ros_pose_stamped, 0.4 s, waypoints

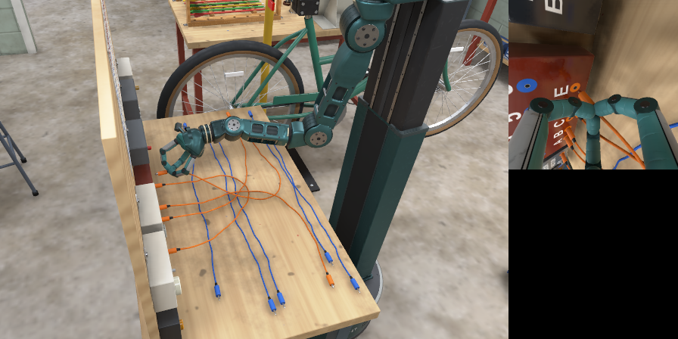R 609 -121 61, 75 14 -65, -65 34 -68, 1, tips 0 -6 134, 9 5 137, -9 5 137. Base. Camera 796 858 938, -33 -67 -66, -91 41 5
pose: {position: {x: 0.6089, y: -0.1208, z: 0.0610}, orientation: {x: -0.545, y: 0.727, z: -0.186, w: 0.374}}
gripper: {position: 0.0010}
thumb: {thumb_x: 0.0000, thumb_y: -0.0059, thumb_z: 0.1345}
index: {index_x: 0.0086, index_y: 0.0049, index_z: 0.1369}
middle: {middle_x: -0.0093, middle_y: 0.0053, middle_z: 0.1369}
base: {forward: 0.0000, left: 0.0000, turn_left: 0.000}

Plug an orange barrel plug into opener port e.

pose: {position: {x: 0.6198, y: -0.1203, z: 0.0618}, orientation: {x: -0.554, y: 0.720, z: -0.181, w: 0.377}}
gripper: {position: 0.0000}
thumb: {thumb_x: 0.0000, thumb_y: -0.0013, thumb_z: 0.1313}
index: {index_x: -0.0014, index_y: -0.0010, index_z: 0.1288}
middle: {middle_x: 0.0007, middle_y: -0.0006, middle_z: 0.1287}
